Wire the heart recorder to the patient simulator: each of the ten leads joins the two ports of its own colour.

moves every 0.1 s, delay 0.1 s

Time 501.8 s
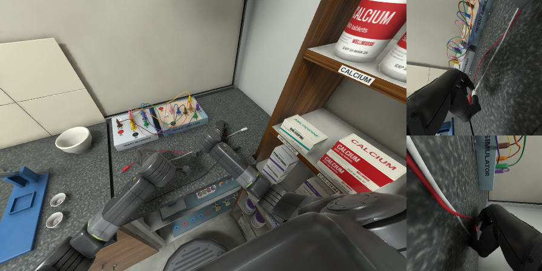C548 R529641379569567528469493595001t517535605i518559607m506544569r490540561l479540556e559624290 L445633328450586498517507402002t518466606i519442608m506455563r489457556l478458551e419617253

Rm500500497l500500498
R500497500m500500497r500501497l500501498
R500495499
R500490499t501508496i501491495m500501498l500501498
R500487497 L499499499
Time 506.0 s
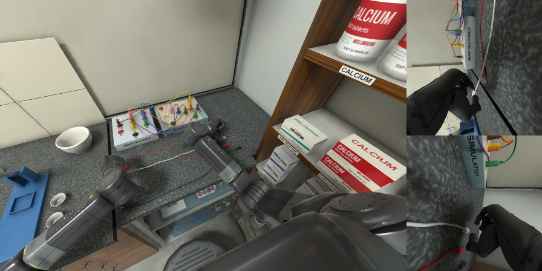C548 R525635374574567508495493600013t518527606i517566608m506543574r490540566l478539559e545623294 L410633322426567505500508400002t518466606i519443608m506455563r489457556l478458551e394609237

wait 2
R502500499500502500500
R502501498500505500500
R502503498501509500500
R502504498501511500500
R502507497500511500500
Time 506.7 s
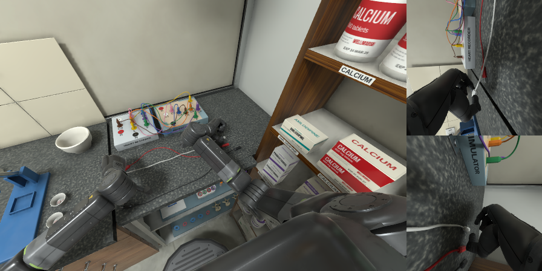C548 R525636373575567503502493600013t518527606i517566608m506543574r490540566l478539559e543622294 L410633322426567505500508400002t518466606i519443608m506455563r489457556l478458551e394609237

R502509498500509500500t500503500i501497500
R502510498t500505500i501495500
R502509499i501495500
R501506499t500503500i500495500 L501499499
R501502499500500501500i500495500
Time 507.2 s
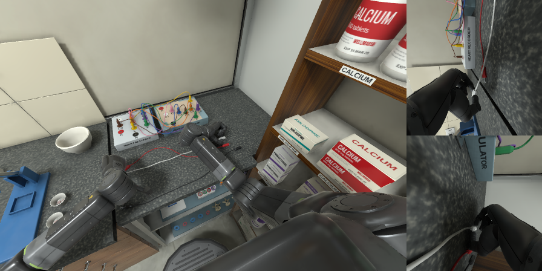C548 R526640372575566494514492599007t517531606i518562608m506543574r490540566l478539559e540622294 L410633322426567505500508400002t518466606i519443608m506455563r489457556l478458551e394609237

Rt501502500
Rt501498500i500499499
Rt501501499i501496498m500500499r500500499
R501501499t502505498i502493496m500500497r500500497l501500497 L501499500
Rt502508497i502491495
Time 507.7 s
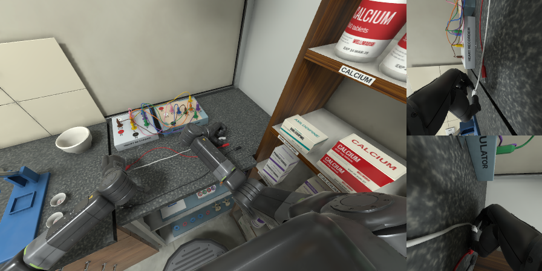C548 R526641372574567494515492599004t516532605i518559608m506543574r490540566l478539559e540622294 L410633322426567505500508400002t518466606i519443608m506455563r489457556l478458551e394609237

Rm500500497r500500497
Rt501508497i501491496m500500497r500500497l501501498
Rm500500497l501501498
Rm500500497r500500497l500501498
Rm500500497r500500497l500500498
